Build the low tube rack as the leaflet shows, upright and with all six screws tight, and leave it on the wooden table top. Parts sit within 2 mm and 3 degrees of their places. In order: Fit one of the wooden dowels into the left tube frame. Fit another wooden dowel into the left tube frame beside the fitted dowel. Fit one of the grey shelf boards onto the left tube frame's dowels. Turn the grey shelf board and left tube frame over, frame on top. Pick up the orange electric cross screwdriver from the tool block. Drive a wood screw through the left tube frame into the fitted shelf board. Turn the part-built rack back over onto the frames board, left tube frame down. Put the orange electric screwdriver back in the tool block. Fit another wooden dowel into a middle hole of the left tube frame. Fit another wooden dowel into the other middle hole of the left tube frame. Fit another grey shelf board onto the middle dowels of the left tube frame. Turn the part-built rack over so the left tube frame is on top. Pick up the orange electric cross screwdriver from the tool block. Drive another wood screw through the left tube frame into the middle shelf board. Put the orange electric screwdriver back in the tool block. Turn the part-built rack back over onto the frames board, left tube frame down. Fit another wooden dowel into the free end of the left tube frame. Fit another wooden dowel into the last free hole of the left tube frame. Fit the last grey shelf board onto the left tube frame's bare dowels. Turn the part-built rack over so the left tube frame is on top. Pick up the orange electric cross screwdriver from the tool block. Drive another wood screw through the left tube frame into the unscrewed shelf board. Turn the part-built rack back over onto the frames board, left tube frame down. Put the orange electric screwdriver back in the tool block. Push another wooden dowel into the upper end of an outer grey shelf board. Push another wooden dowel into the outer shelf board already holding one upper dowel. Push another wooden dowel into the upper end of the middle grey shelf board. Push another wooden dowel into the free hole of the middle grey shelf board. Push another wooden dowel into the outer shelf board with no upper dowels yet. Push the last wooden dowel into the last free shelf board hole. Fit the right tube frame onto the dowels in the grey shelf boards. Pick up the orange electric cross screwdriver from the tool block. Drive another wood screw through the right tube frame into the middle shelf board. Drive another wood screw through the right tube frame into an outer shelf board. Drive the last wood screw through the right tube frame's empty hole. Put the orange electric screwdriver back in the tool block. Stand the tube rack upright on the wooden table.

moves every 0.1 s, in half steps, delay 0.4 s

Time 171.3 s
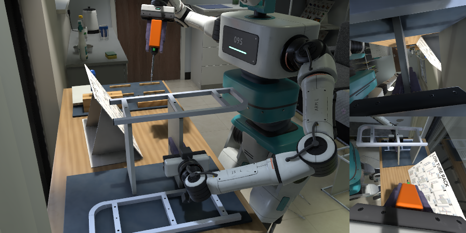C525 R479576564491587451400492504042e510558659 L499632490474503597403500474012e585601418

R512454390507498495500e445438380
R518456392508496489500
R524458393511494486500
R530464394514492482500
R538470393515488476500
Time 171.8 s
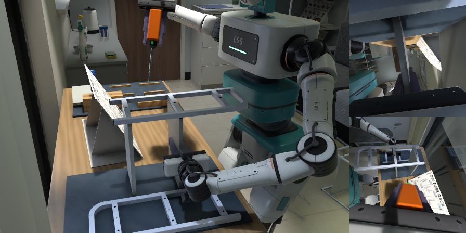C525 R480563533490588454400492506042e485544631 L499632489474503597403500474012e585601418

R546478395519484475500
R551494402523480484500
R551510412527476497500e554462366
R543522435526474513500e565454392
R529528455523476527500e568454421
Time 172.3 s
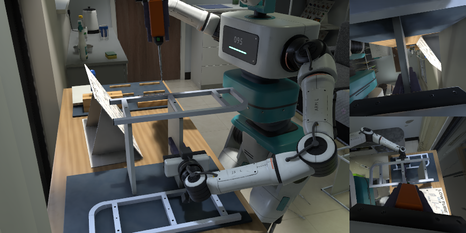C525 R489553503511594468401511497042e478531593 L499632489474503597403500474012e585601418

R515524474515482527500e552464453
R505514487508488520500e533478476
R500504498504494511500
hold
hold
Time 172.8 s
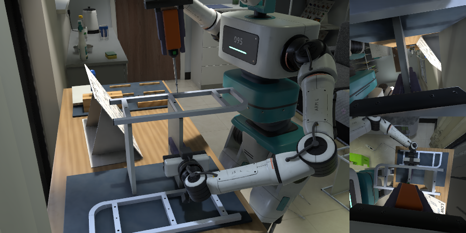C525 R500559484508600495403507478042e493520559 L499632489474503597403500474012e585601418

hold
hold
hold
hold
hold
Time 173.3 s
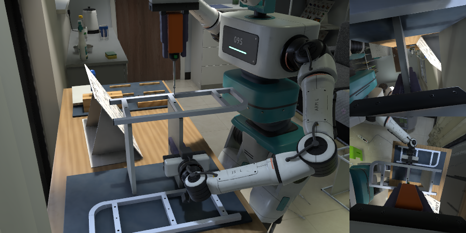C525 R500560483501600498403501475042e497517556 L499632489474503597403500474012e585601418

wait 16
R502500500
R502504500
R502506500
R502506500
R502508500498498500500
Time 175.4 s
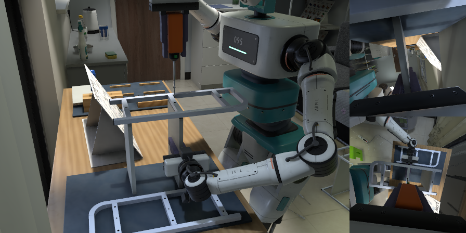C525 R500560483501600498403501475042e497517556 L499632489474503597403500474012e585601418

R502508500
R502506500
R500506500
R500506500
R502506500
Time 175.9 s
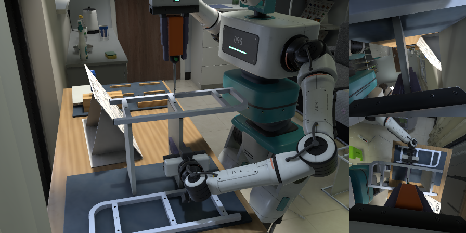C525 R500562483501600497403501474042e496518557 L499632489474503597403500474012e585601418

R502504500
R500504500
R500506500
R502508502
R502508502
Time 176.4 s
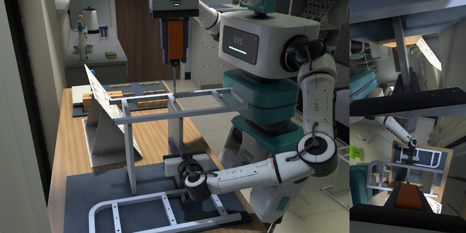C525 R500565483502600497404501474042e495519557 L499632489474503597403500474012e585601418

R502508500
R502510500
R502510500
R500508500
R500508500
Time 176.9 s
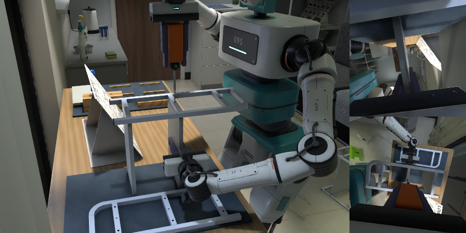C525 R500567483501600497404501474042e494520558 L499632489474503597403500474012e585601418

R502506500
R500498500
L500496500
hold
R502498502
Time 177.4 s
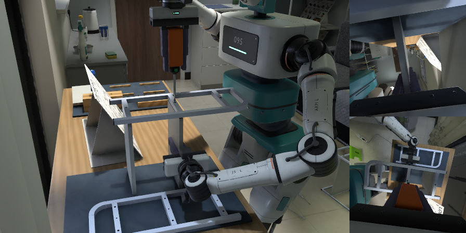C525 R500570483502600497403501474042e493521558 L499632489474503597403500474012e585601418

hold
hold
hold
R502502500
R502508500
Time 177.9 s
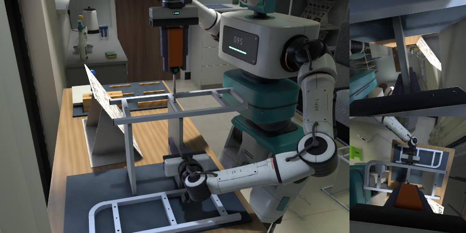C525 R500570483502600497404501474042e493521558 L499632489474503597403500474012e585601418

R502514500
R500520500
R500524500
R500530500
R498534500
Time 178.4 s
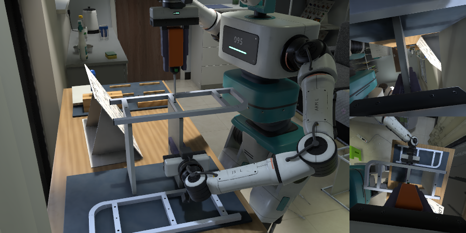C525 R500570483501600497403501474042e493521558 L499632489474503597403500474012e585601418

R498536500
R498538500
hold
R496538497
hold
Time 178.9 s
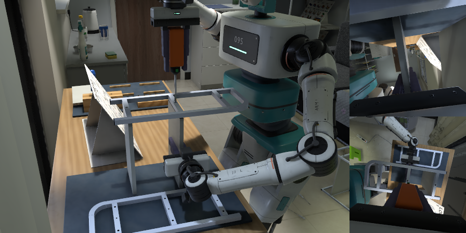C525 R501570483501600496404500474042e492521558 L499632490474503597403500474012e585601418

hold
R498538498
hold
hold
R498538498
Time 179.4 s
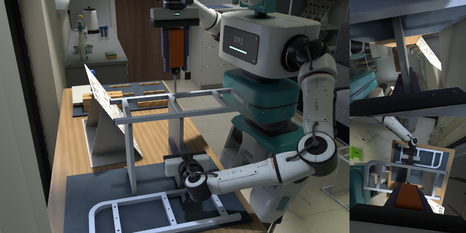C525 R501571483502600496404501473042e492521558 L499632490474503597403500474012e585601418

hold
R496538497
hold
hold
R498538500
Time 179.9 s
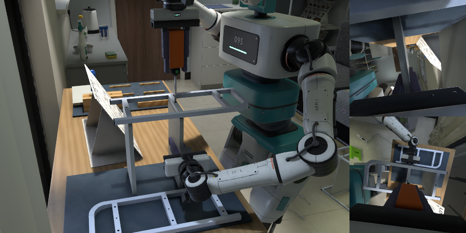C525 R501571483501600497404500473042e492521558 L499632490474503597403500474012e585601418

hold
hold
R496538497
hold
hold
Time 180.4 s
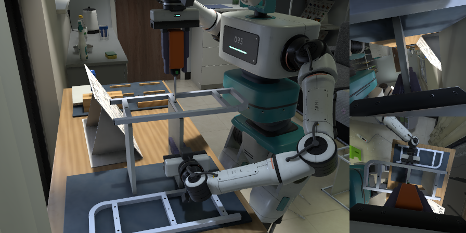C525 R501571483501600496404500473042e492522558 L499632490474503597403500474012e585601418

hold
R498538498
hold
hold
R496538497
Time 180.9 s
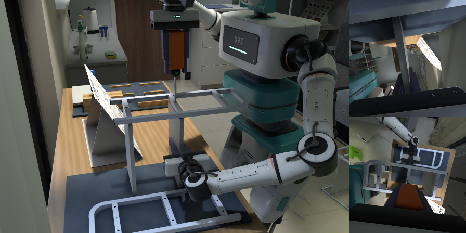C525 R501572483502600497404501473042e492522558 L499632490474503597403500474012e585601418

hold
hold
R498538498
hold
hold
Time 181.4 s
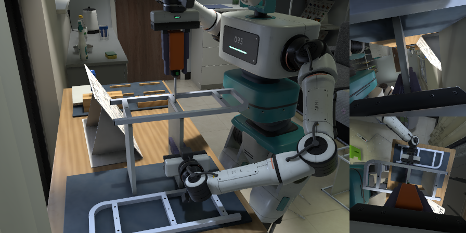C525 R501572483501600497404500473042e492522558 L499632490474503597403500474012e585601418

R496538497
hold
hold
R498538498
hold
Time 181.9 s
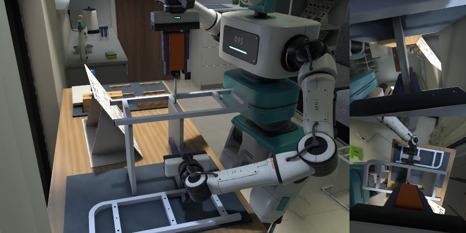C525 R501573483501600497404500472042e492522558 L499632490474503597403500474012e585601418

hold
hold
R496538497
hold
hold
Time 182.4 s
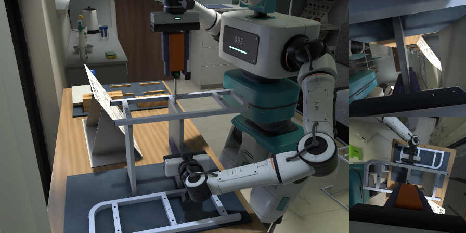C525 R501573483501600497404500472042e492522558 L499632490474503597403500474012e585601418

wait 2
R496530499
R496522499
R496506499
R496488501
R495468507
R492456519500502502500
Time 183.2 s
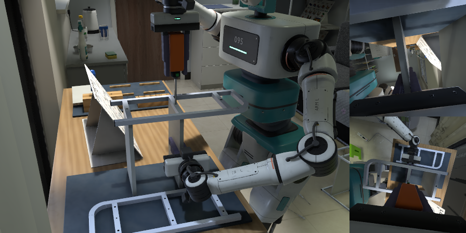C525 R501573483502600497404501471042e492523558 L499632490474503597403500474012e585601418

R480462543499500504500
R465478567499500506500
R453498589497500506500
R447510600497500506500
R446516606499502506500 L500494502
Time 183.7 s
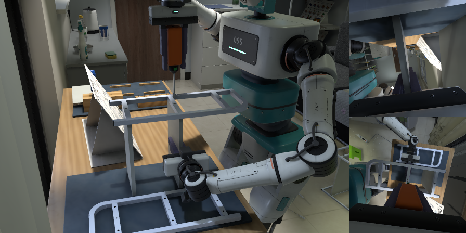C525 R499568485501600497403501474042e493520559 L499632489474503597403500474012e585600417

R446518606501502506500e478516606 L502488502
R446522604501500504500e487522603 L502478500502500500500
R446522604501500504500e491530602 L498468502502500498500
R446526604e498536599 L489446504504500491500
R448528604500500502500e506536597 L479424504508498481500
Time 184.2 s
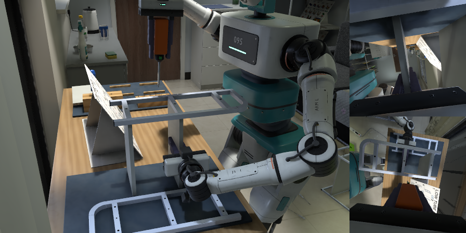C525 R486568509495600494403494475042e483521585 L499632489474503597403500474012e585600417

R448530604 L471406505512498468500
R448530602502502502500 L462392505514498456500
R449532600 L458390506517498452500
R451534601 L459396502517498450500
R451536601 L463406501518498448500e469452494
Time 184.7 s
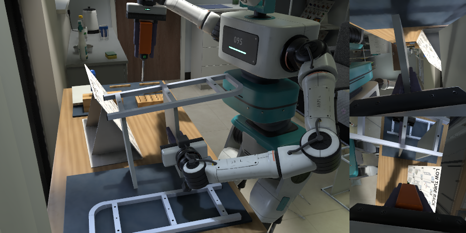C525 R471575537491599493404490475042e482530614 L496620490474503596404512473012e585595415

R449538600 L464416499518498448500e470452496
R449540600502502498500 L468428498518498448500
R451542599 L472440495518498448500
R453544599502500498500 L477452494518498448500
R453544599503500496500 L479460494518498448500
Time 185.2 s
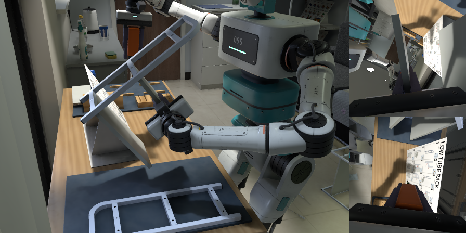C525 R456585566491599493404489476042e488543636 L485593491473502596425562478012e577582412

R451546597 L485470495518498448500
R452548595503500496500 L487480492518498448500
R454548595503502496500e510508510 L492492490518498448500e496480499
R454550593503502496500e505504505 L495500493518500448500
R455548589503500496500 L501508494518500446500
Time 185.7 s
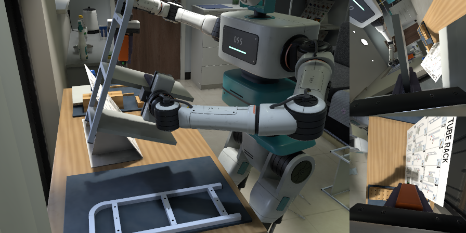C525 R442598593494600495403492476042e497553648 L478579490473500596472596492012e570573412

R461548580505500497500 L505516493518500448500
R471534560505500497500 L510528492518500448500
R479520537 L515538495518500448500
R489508514 L521548498518502446500
L527556499518502446500
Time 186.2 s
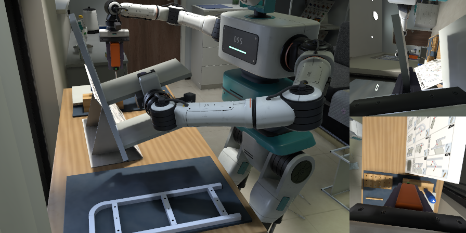C525 R429612620499600496403498476042e499556651 L476578488471499596528595510012e569568412

R500496498 L530568502519502444500
L536578503519502444500e506518499
L542588506519504444500
L545594508516506448500
L543592510513506454500
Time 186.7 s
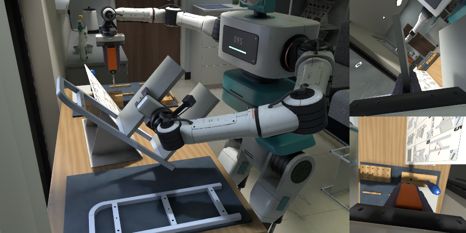C525 R424618629500600498403500476042e497557649 L480591487470497595573563524012e571570412

L537580511511504461500
L525558509507502475500
L513538505503502486500
L504522501
L502516500501500496500
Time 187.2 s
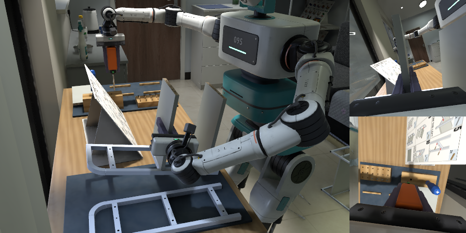C525 R424618629500600498403500476042e497557649 L491616488473497596595514528012e572578413

L502508502
L502504500503500496500
hold
hold
hold
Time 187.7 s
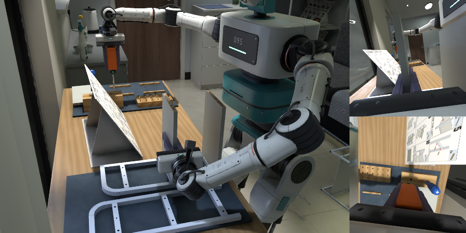C525 R424618629500600498403500476042e497557649 L494627489473498596596501527012e571583415

L500498500500500500533
hold
hold
L502498500
hold
hold
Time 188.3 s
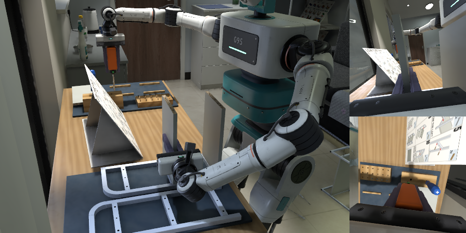C525 R424618629500600498403500476042e497557649 L494629489473497596596500527012e571584415

R498498500 L503504494
R494500497 L505502487
R489502492500498500500 L507502471e503494496
R484506489500496500500 L511502453e505492495
R486510489 L516502436e514494492
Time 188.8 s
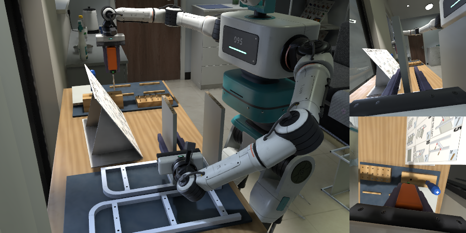C525 R424618629500600498403500476042e497557649 L494628489474497596596500526045e571584415

R491514492 L522504425e518498493
R494518497 L523504419e515500495
R498526498 L523502423502500500500e509502498
R500536500 L518502434
R500544500 L513500454
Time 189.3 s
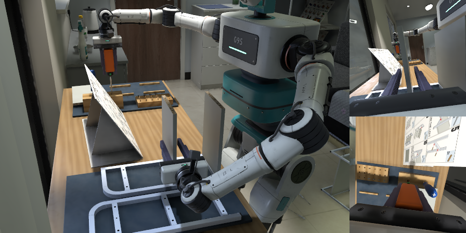C525 R421621627501600498403500475042e494557646 L497629477473497596596500527045e573583414

R500546500 L509500475
R500542500
R502530500
R500518500500498500500 L500500500
R500508500
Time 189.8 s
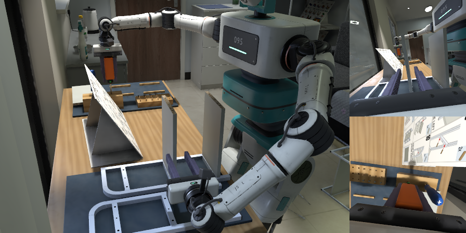C525 R420631626500600498403500475042e493559645 L502629460473497596596500527045e575583413

hold
hold
hold
hold
hold
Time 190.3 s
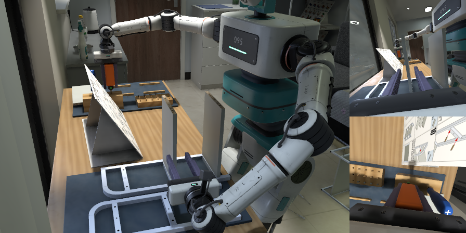C525 R420637626501600498403500474042e493561645 L502629459473496596596500527045e575584413

hold
R500500500500500500516
hold
hold
hold
hold
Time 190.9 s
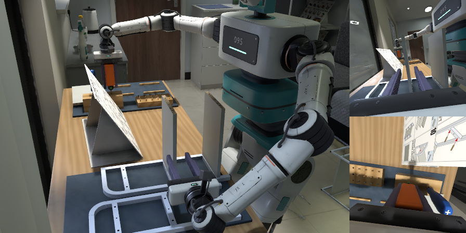C525 R420637626501600498403500474042e493561645 L502629459473496596596500527045e575584413

hold
hold
hold
hold
R502496500
R500490500
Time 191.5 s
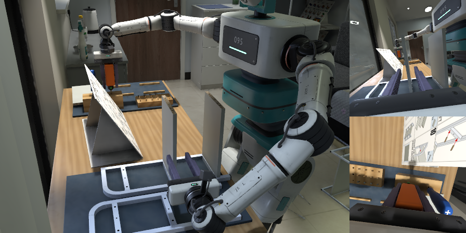C525 R420637626501600498403500474057e493561645 L503629459473496596596500527045e575584413

R500476500
R500462500
R500444500e502480500
R500428500e498472498
R500418500e495474495
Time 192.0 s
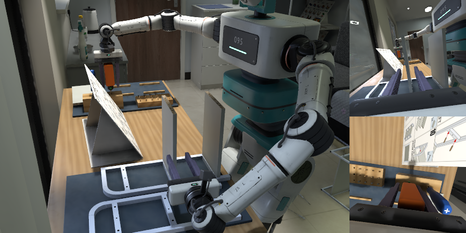C525 R420636626501600498403500474058e493561645 L503629459473496596596500527045e575584413

R500414500
R500410500
R500406500
R500408500
R498412500
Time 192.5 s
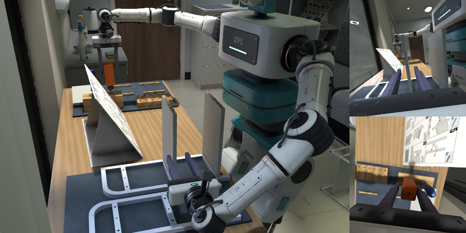C525 R420617626500600498403500474058e493556645 L503629459473496596596500527045e575584413

R498428500
R500450498
R500474500
hold
R500500500
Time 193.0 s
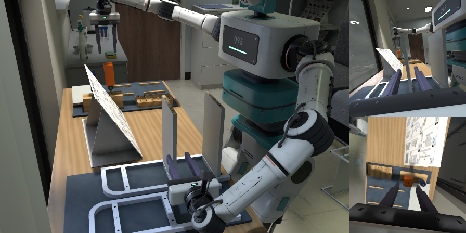C525 R420592626500600497403500474058e491548641 L503629459473496596596500527045e575584413

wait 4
R498500500
hold
hold
hold
B500500502
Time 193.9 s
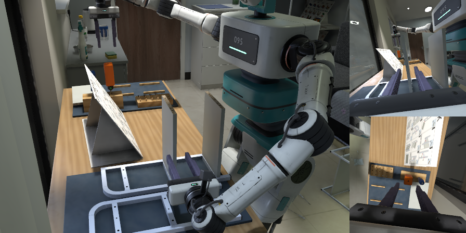C525 R420587626501600498403500474058e490545639 L503629459473496596596500527045e575584413

B500500513
B500500530
R499500496 B500500547
L503500496 B500500557
R498500498 B500500559
R500500500 B500500555
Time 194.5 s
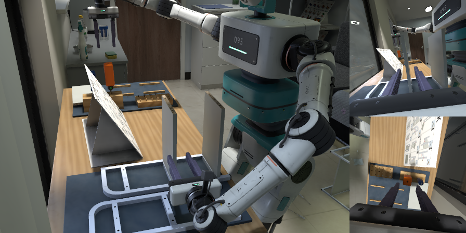C525 R419587624501600498404500472058e488545637 L504629458472497596596500528045e577584413

B500500544
B500500527
R499500504 L498500502
R501500506 L495500503
hold
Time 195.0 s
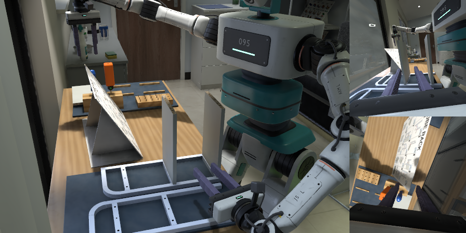C525 R406587588501600498411500453058e471545615 L523629443453497588588500547045e604583413

R500500500 L500500500
hold
hold
hold
R504502499494494499460
